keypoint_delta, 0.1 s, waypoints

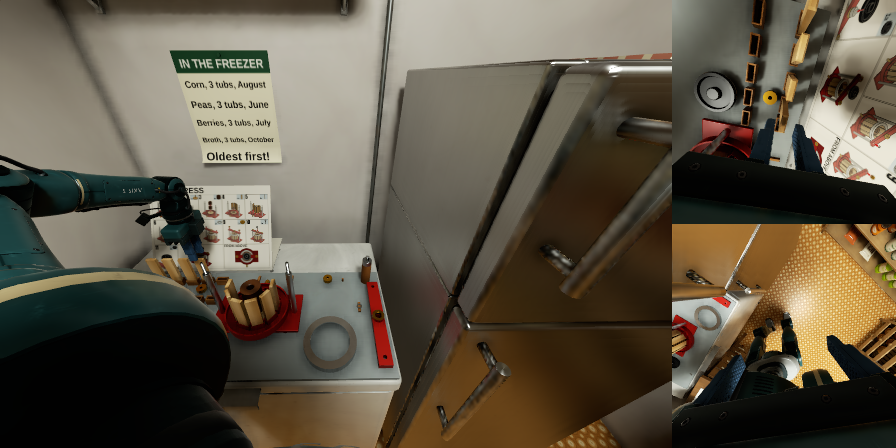R 288 70 22, -1 100 0, 77 1 -64, 110. L -418 444 510, 0 100 -1, -1 1 100, 25. Base. Head 34 34. Camera 586, 0 55 83, 100 0 0

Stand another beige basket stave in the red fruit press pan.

R501501500498499500499501501 L500508499500500502500500502 B500500500 E495501
